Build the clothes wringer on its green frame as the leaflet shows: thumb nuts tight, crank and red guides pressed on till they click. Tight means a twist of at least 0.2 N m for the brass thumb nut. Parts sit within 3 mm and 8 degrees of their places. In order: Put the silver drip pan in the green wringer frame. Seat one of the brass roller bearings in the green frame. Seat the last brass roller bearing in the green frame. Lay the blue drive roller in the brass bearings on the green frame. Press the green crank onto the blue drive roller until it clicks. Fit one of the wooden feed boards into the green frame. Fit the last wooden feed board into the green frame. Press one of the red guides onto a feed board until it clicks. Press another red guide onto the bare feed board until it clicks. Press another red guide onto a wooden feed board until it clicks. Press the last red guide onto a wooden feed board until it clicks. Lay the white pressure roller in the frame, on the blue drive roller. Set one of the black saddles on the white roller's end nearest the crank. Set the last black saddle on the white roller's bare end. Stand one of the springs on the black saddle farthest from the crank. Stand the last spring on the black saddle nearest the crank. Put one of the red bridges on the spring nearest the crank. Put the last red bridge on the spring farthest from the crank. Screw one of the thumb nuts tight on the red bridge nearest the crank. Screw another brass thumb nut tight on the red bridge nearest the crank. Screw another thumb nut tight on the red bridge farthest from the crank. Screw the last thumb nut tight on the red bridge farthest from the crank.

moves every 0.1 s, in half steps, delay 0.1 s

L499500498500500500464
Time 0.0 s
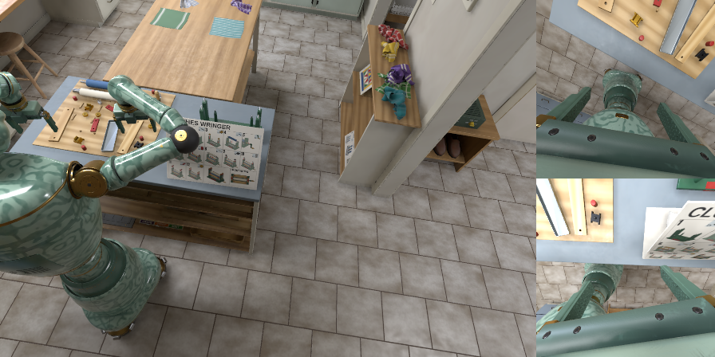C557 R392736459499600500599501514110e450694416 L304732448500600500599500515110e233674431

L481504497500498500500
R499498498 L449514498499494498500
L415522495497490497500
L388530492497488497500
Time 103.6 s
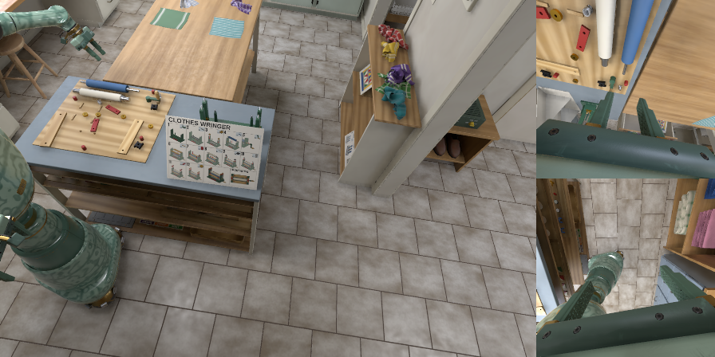C557 R357703320501600501511501401110e312665265 L315749587554584493513500599039e249685530

R500504500 L499502498
R500512500e502516499 L499512498e500504500
R500526500e504532500 L500526500e505512502
R502540499e506546499 L500540500501500502500e508524502
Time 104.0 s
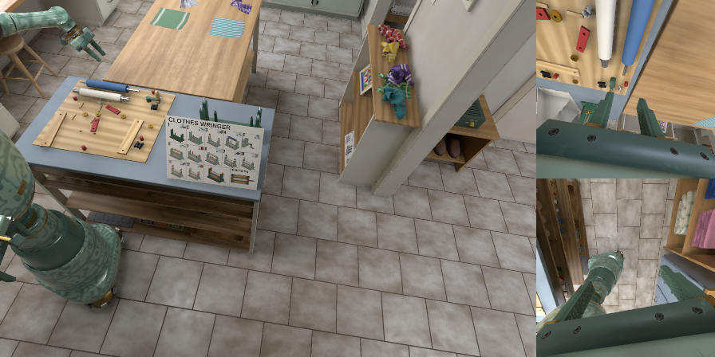C557 R357706320501600501511501401110e312669264 L315752586554584493513500599039e250686530

R502552499e503548498 L502550499e512528500
R500550500e503550498 L502550499e510530501
R500546500e506552499 L500548500e510534501
R500542500e506548499 L498542501e507534501
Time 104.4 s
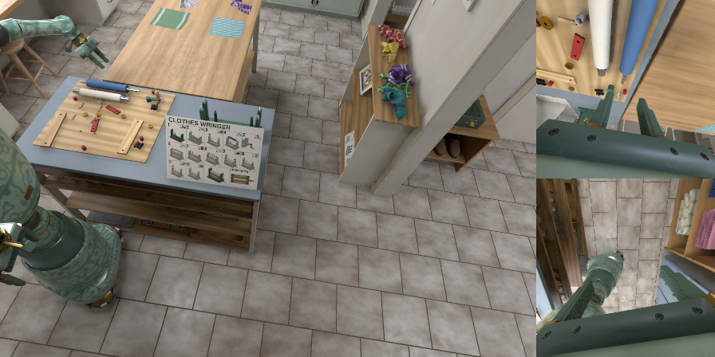C557 R357717320501600501511501401110e313680264 L315763586554584493513500599039e252693531

R500538500e506542499 L498536501e504534500
R500532500e504536500 L500530500e503528501
R499532498e504534500 L500530500e504526500
R499530498e504534500 L497530499e504526500
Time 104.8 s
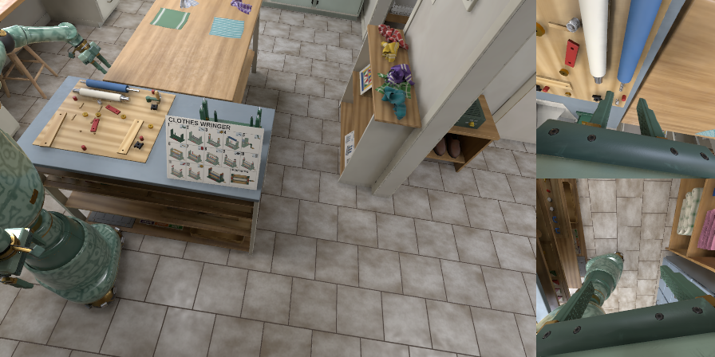C557 R357723321501600501511501401110e314686264 L316769586554584493513500599039e252698531

R500536500e506540499 L497536499e502534499
R500534500e506540499 L500534500e502536499
R500532500e504536500 L502530499e502532499
R497536499e506542499 L499538498e503536498
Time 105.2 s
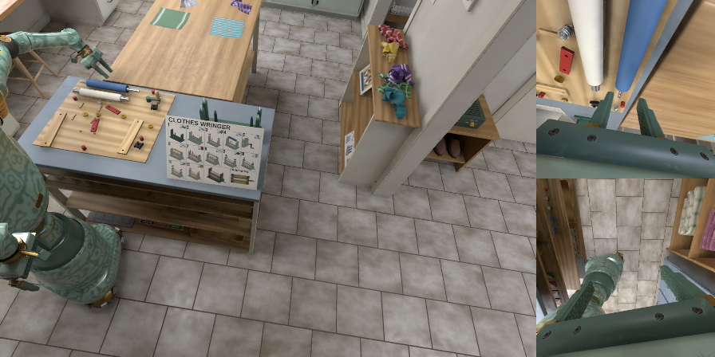C557 R357730320501600501511501401110e315694263 L316777586554584493513500599039e253704530

R497538499e506548499 L499538498e502542499
R500528500e509546500 L500528500e496540497
R500514500e507528501 L498512501e496524497
R497504499
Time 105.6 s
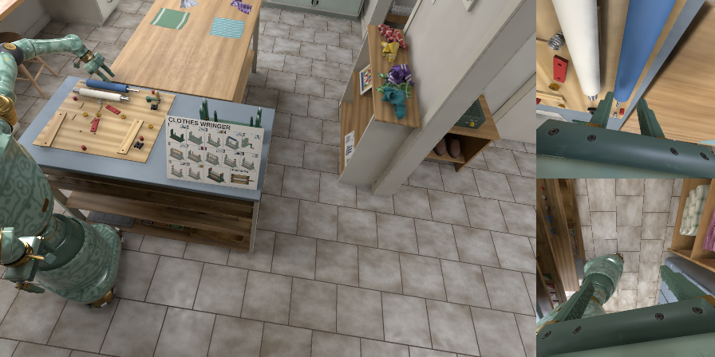C557 R357737320501600501511501401110e316704263 L315784586554584493513500599039e253712530

hold
hold
hold
R500500500 L502504499500500500519
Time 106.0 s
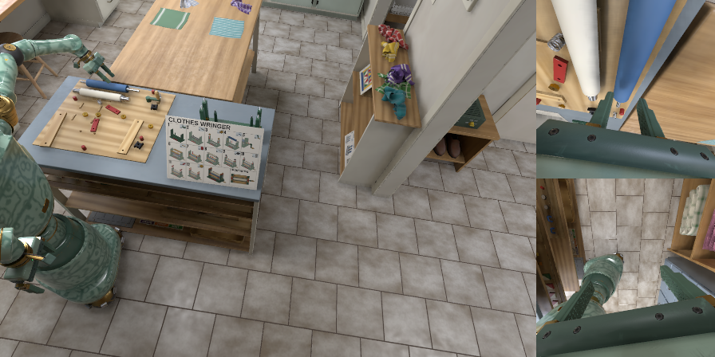C557 R357737320500600501511501401110e316705263 L315784586554584493513500599039e253713530

L501516497
L503530496
L504544495497500499500
L503554496
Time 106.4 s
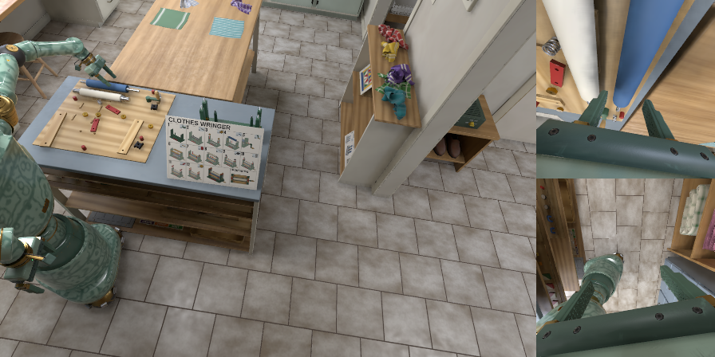C557 R357737320500600501511501401110e316705263 L316788586554584493513500599058e254714530

L502548499
L500536500
L499522498
L499514498
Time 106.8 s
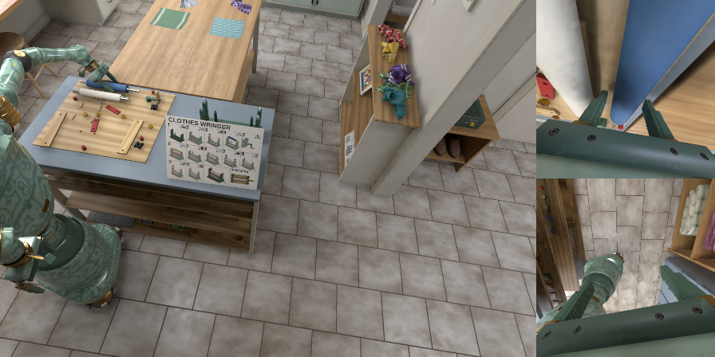C557 R357737320500600501511501401110e316705263 L316797586554584492513501599058e256721531

hold
hold
hold
L500500500500500500460
L500500500500500500460
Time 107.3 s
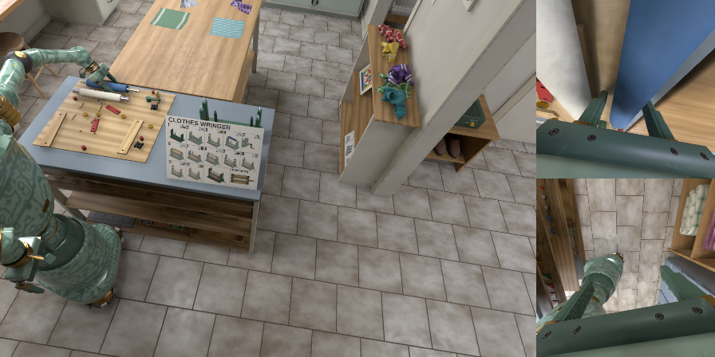C557 R357737320500600501511501401110e316705263 L316798585554584492513501599058e256722531

L500500500500500500460
L499500498500500500490
L499496498500500500490
L500474500500500500490
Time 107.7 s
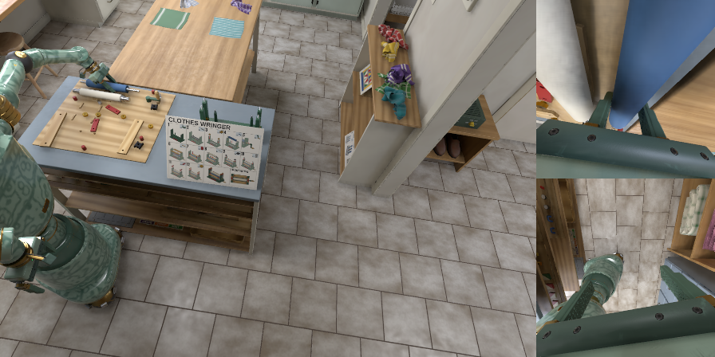C557 R357737320500600501511501401110e316705263 L316798586554584493513501599041e257722531

L500448496
L503430473506508499500
L508426449511516499500e433484478
L508438441515522498500
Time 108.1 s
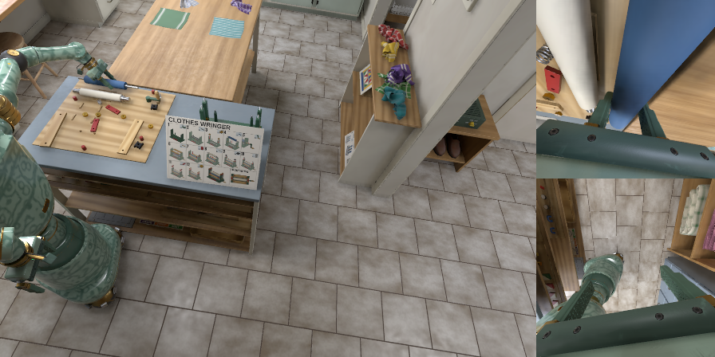C557 R357737321500600501511501401110e316705263 L316790583554584493515499599041e250720529

L502454442519528496500
L495462446519530496500
L489460451517530497500
L485456453517530497500
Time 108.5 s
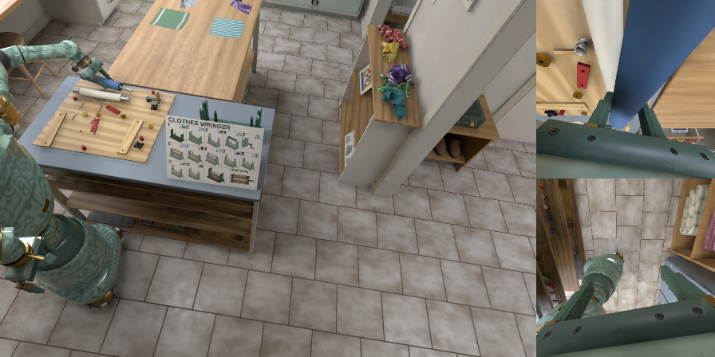C557 R357737321500600501511501401110e316705263 L317780572554584494532486594041e238717524

L483452452519530496500
L486436451516528496500
L492420449512522498500e466486476
L507410455503506501500e483474486
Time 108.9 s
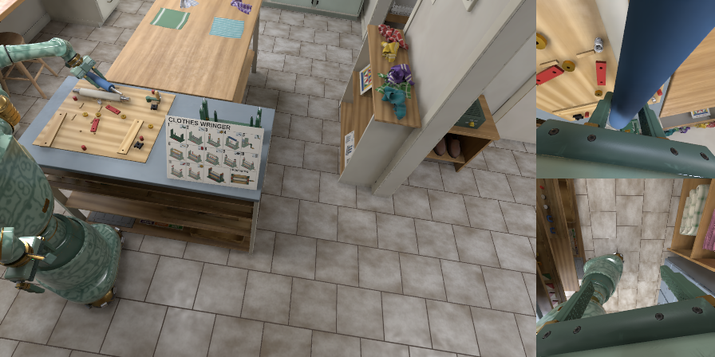C557 R357737321500600501511501401110e316705263 L314770562554584493550474582041e229714519

L520408466491490500500e501464497
L528418477485478502500e512462505
L529432486480474502500
L530440492480472502500
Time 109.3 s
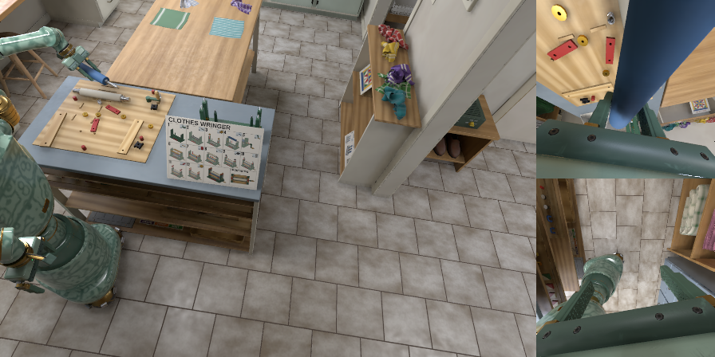C557 R357737320500600501511501401110e316705263 L318750554554584494544478587041e228706518

L529444495480472502500
L532444496480470502500
L534444495483472503500e530476513
L537446496486476503500
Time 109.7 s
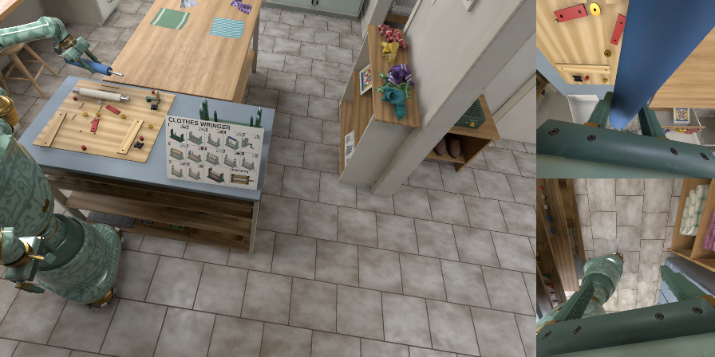C557 R357737321500600501511501401110e316705263 L324740554554584492527491596041e232701519

L535450497489482501500
L530464497493490499500
L523478496497494499500
L512490498
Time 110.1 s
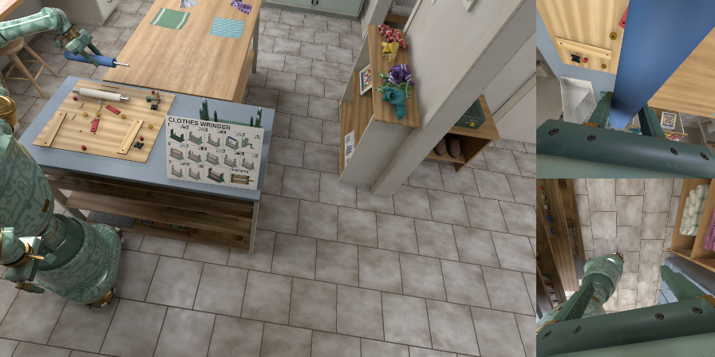C557 R357737320500600501511501401110e316705263 L331731553554584493514500599041e239697522

L503494498500500500500
hold
hold
hold
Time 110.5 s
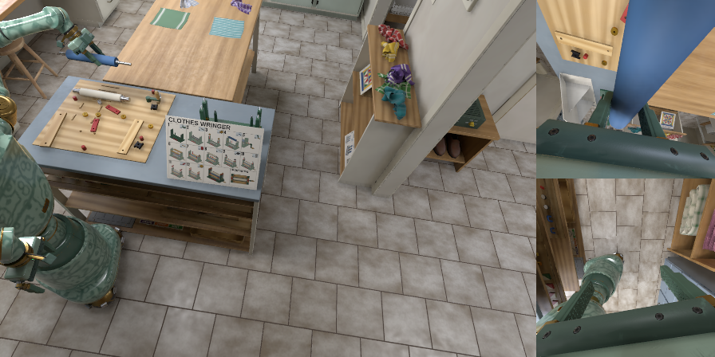C557 R357737321500600501511501401110e316705263 L333730553554584493513500599041e240696522

hold
L497496499
hold
hold
L497496499
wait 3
B502500500
B504499500
B505498500
B507497500
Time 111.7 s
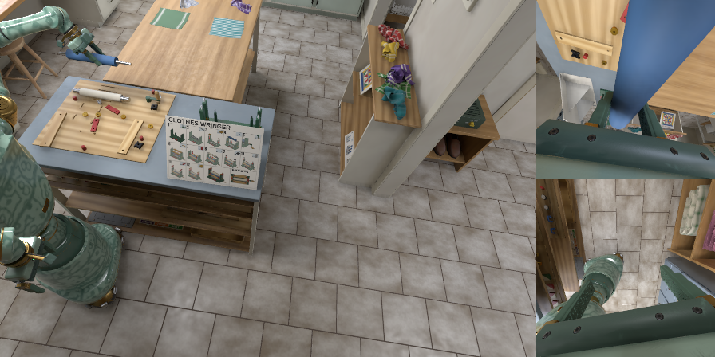C557 R357737321500600501511501401110e317705263 L333730553554584493513500599041e241696522

B510497500
B512496500
B513496500
B515495500
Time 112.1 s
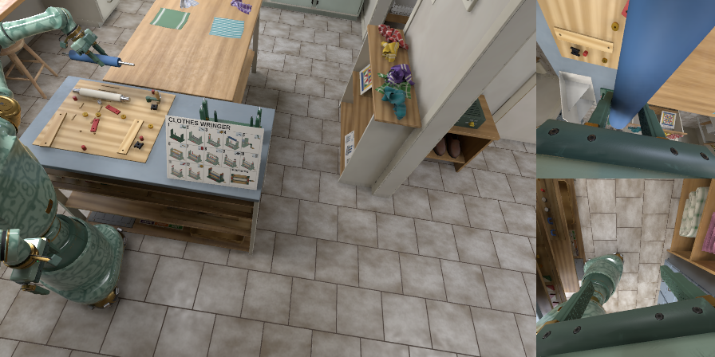C557 R362737319500600501511501401110e322705262 L338730552554584493513500599041e246696521

B517494500
B519494500
B520494500
B522493500
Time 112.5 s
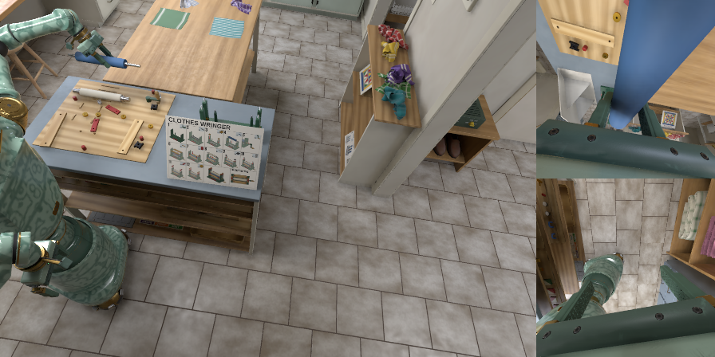C557 R370737318500600501511501401110e330705260 L346729550554584493513500599041e254696519

B524492500
B525492500
B526491500
B528491501
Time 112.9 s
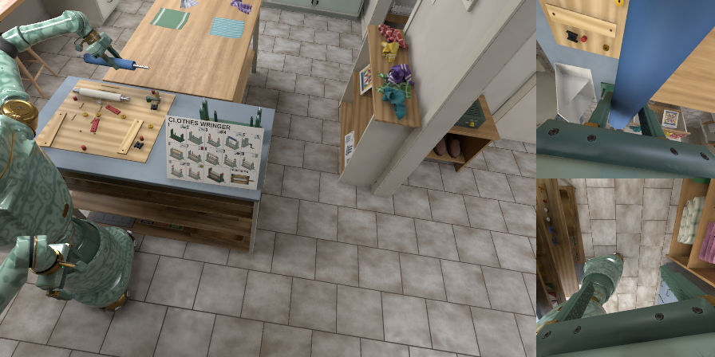C557 R379737316500600501511501401110e338705258 L355729548554584493513500599041e262696518

B530491501
B531490500
B531489500
B532489500
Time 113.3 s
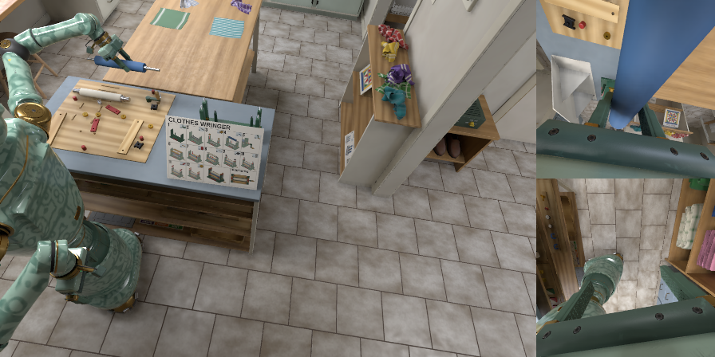C557 R392737313500600501511501401110e351705256 L368730545554584493512500599041e275696515

B534489500
B535489500
B535489500
B535488500
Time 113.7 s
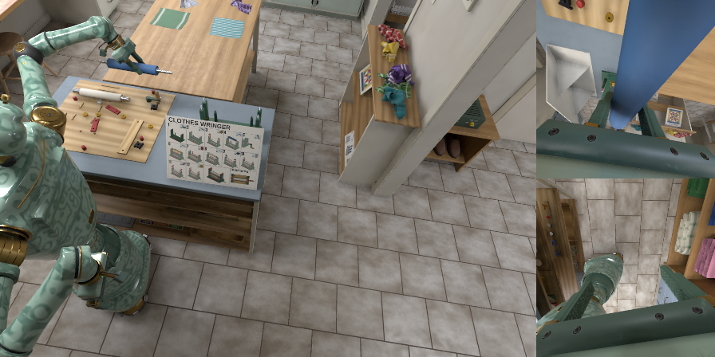C557 R406737310500600501511501401110e366705252 L382730542554584493512500599041e289696512

B536488500
B537488500
B537488500
B538488501
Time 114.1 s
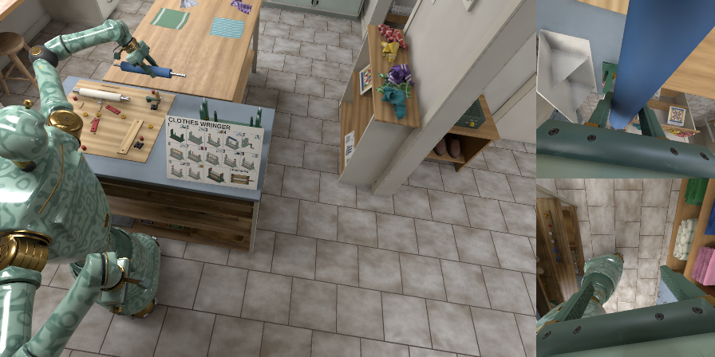C557 R424737306500600501511501401110e386705248 L400730538554584493512500599041e309696507

B538488501
B537488500
B537488500
B537488500
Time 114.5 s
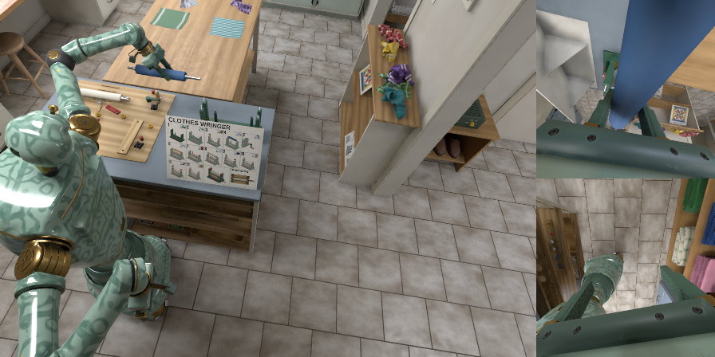C557 R441737303500600501511501401110e402705245 L416730535554584493512500599041e325696504

B537488500
B537488500
B536488500
B535488500
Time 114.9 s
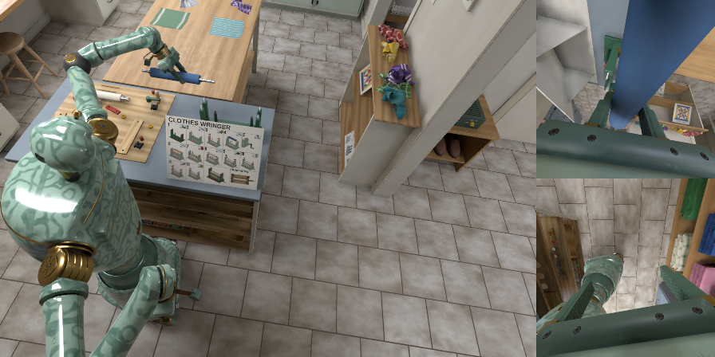C557 R455737300500600501511501401110e414705242 L430730532554584493512500599041e338696501

B535489500
B534489501
B533489501
B532490500
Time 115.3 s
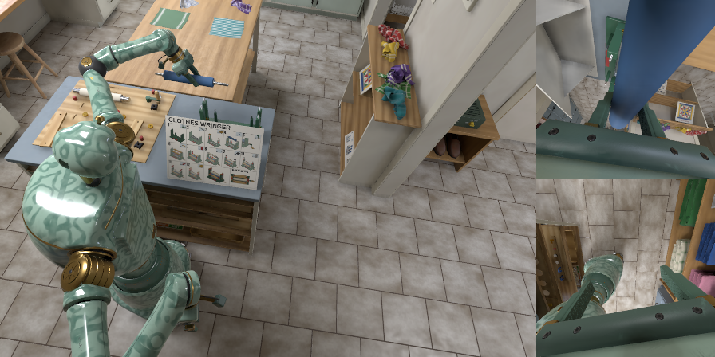C557 R472737296500600501511501401110e433705238 L447730528554584493512500599041e356696497

B531490500
B530490500
B529491500
B527491500
